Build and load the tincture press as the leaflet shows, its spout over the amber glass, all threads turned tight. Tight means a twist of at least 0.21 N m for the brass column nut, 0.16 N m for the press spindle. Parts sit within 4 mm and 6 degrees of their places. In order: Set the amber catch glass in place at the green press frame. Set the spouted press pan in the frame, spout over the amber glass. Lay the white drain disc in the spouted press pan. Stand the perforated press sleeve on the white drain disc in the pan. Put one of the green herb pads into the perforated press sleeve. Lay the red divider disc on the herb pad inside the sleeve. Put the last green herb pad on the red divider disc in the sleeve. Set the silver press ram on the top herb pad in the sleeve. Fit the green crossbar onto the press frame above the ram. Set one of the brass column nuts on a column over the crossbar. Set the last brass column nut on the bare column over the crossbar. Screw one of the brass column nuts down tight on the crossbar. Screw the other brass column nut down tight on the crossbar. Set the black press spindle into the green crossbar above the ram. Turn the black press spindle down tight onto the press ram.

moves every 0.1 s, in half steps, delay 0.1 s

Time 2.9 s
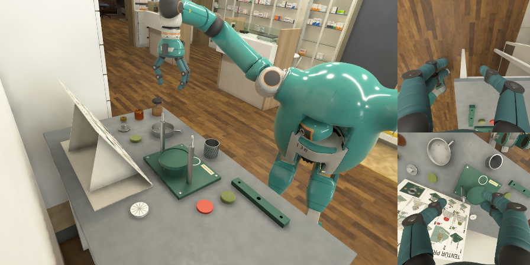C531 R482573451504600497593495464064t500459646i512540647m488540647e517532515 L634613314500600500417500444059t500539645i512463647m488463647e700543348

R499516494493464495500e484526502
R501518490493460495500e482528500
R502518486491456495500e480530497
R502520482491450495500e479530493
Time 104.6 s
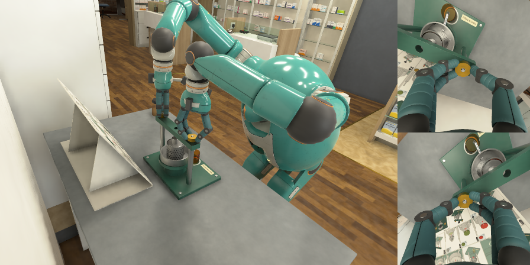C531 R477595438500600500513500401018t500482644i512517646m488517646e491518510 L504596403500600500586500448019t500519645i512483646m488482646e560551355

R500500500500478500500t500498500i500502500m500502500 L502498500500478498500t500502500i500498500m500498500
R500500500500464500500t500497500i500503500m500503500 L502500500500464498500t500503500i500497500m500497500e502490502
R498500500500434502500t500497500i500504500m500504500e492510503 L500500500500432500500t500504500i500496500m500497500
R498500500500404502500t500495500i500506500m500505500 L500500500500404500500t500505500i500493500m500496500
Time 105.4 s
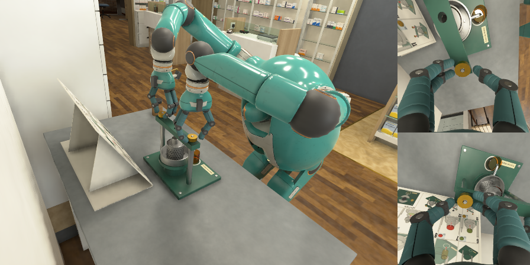C531 R477595438500600500587500450034t500474645i512525647m488525646e486524512 L504596403500600500593500536034t500526645i512474647m488475646e561547355

R500500498500388502500t500499500 L498500502500388498500t500500501e503484504
R500500498500386502500e490518503 L498500502500388500500
R500500498502388502500 L498500500500388500500
R502498498502388502500 L498498500500388500500
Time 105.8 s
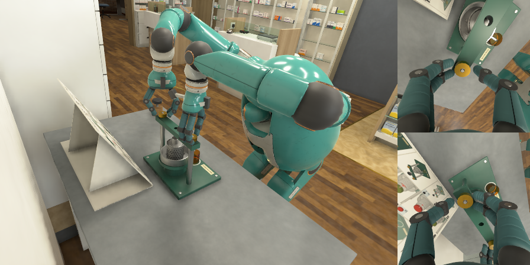C531 R476595438500600499595501530035t500473645i512525647m488526646e483529513 L504596404500600500537500593035t500526646i512474647m488475647e562543356

R502502498502388500500 L498500500502388500500e505482505
R502502500500388500500 L498500500500388500500
R502500500500388502500e492514499 L500500500500388500500
R502498500500388502500 L498500500500388500500
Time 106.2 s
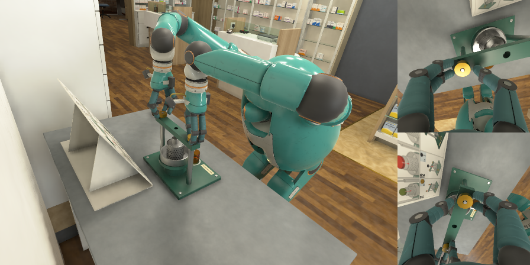C531 R477595437500600500543500590035t500473645i512525647m488526646e480533513 L504596403500600500457500590035t500526646i512474647m488475647e562540357

R502500498502388502500 L498500498500386500500
R502502500502388500500 L498502498500388500500e507478507
R500500500502388500500 L500500498500388500500
R502500502500388500500e494514503 L500498498500388500500
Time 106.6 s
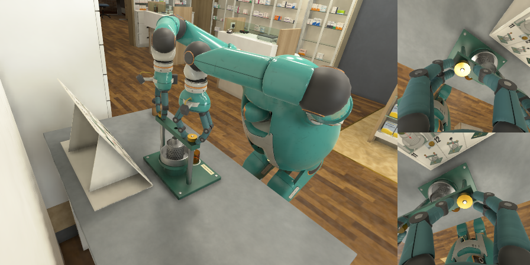C531 R477595437500600500463500593035t500473645i512525647m488526646e479537513 L503596403500600500404500529035t500526646i512474647m488475647e563536359

R502500502500388502500 L500500498502388498500
R500500502500388502500 L500500498502388500500
R500500502502388500500 L500500498500388500500
R500500500502396500500e496512499 L502500500500396498500e505478511
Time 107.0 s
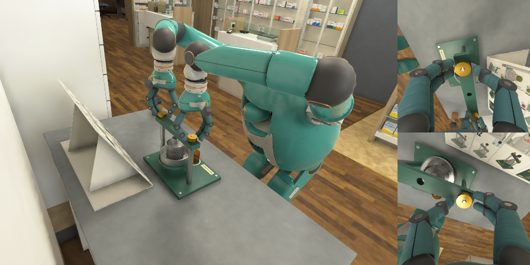C531 R477595438499600500407500536035t500473645i512525647m488526646e477541513 L503596403500600501413500450035t500526646i512474647m488475647e565533360

R500500500500434502500 L500498500500434500500
R502500500500474500500 L500498500500474500500
hold
R500500500500500500500
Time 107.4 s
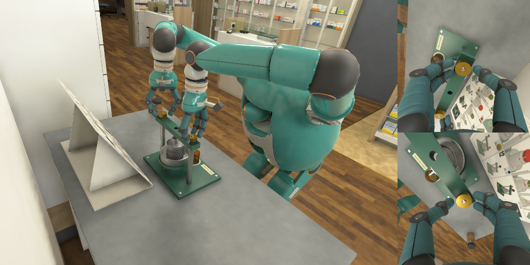C531 R478595438500600500401499486035t500473645i512525647m488526646e476542513 L503595403500600500449500414035t500526646i512474647m488475647e566530361

hold
Rt500503500i500496500m500497500 Lt500495500i500504500m500504500
R500500500500504500500t500511500i500489500m500489500 L500500500500504500500t500489500i500512500m500511500
R500500500500506500500 L500502500500506500500t500492498i500505499m500505499
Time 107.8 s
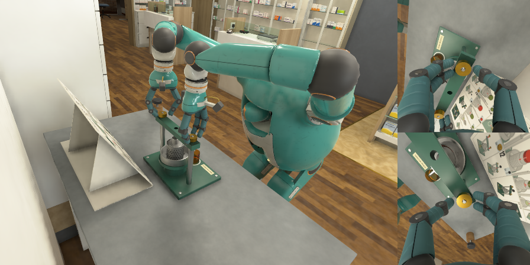C531 R478595438500600500401499486034t500473645i512525647m488525646e476542513 L503595403500600500449501414034t500526646i512475647m488475647e565530361

Rt500506498i500495498m500495499 Lt500499500i500502500m500502500
R500500500500508500500t500513494i500489495m500491496 L500500500500508500500t500494498i500503499m500503499
R500502500500544500500t500517492i500486494m500489495 L500500500500546500500t500483494i500512497m500512497
R500500498498582500500 L500500502500584500500t500473488i500520493m500520493
